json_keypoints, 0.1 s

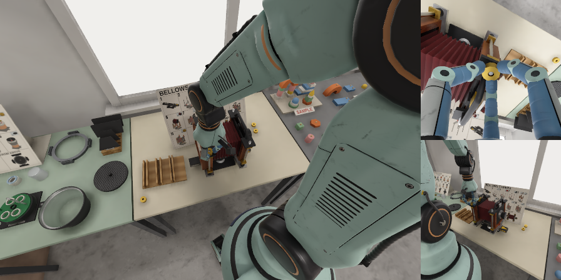R 307 40 256, 1 0 -100, 28 96 0, 20, tips 0 -17 146, 16 9 147, -15 10 147. Base. Camera 33 178 771, 50 -26 -83, -46 -89 0
{"arm": {"points": [305.3, 40.6, 376.1, 301.1, 21.4, 256.0, 312.3, 59.5, 256.1], "thumb": [0.0, -17.4, 146.2], "index": [15.6, 9.5, 146.5], "middle": [-14.9, 9.7, 146.6]}, "base": [0.0, 0.0, 0.000]}

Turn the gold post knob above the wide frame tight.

{"arm": {"points": [305.4, 40.3, 376.6, 305.9, 19.7, 256.6, 307.6, 61.4, 256.7], "thumb": [0.0, -19.4, 146.2], "index": [17.7, 9.9, 146.5], "middle": [-16.9, 10.3, 146.6]}, "base": [0.2, -0.1, 0.000]}
